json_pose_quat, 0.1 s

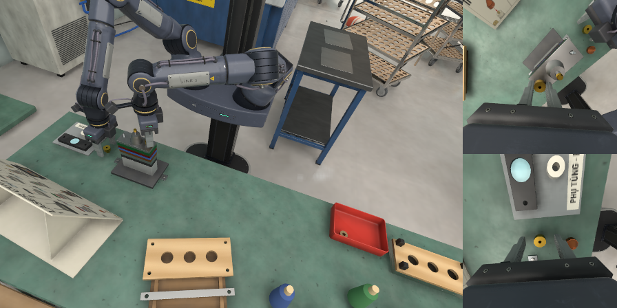R 502 -282 825, 0 0 -100, -100 0 0, 60. L 524 -87 972, 0 0 -100, -78 -63 0, 24. Base. Camera 1032 253 1576, -68 -10 -73, -31 94 16
{"right": {"position": [0.502, -0.282, 0.825], "rotation": [0.000, -0.708, 0.707, -0.001], "gripper": 0.060}, "left": {"position": [0.524, -0.087, 0.972], "rotation": [0.000, 0.902, -0.432, -0.003], "gripper": 0.024}, "base": [0.000, 0.000, 0.000]}

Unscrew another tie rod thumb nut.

{"right": {"position": [0.502, -0.282, 0.834]}, "left": {"position": [0.525, -0.086, 0.971], "rotation": [0.000, 0.941, -0.339, -0.003], "gripper": 0.000}}
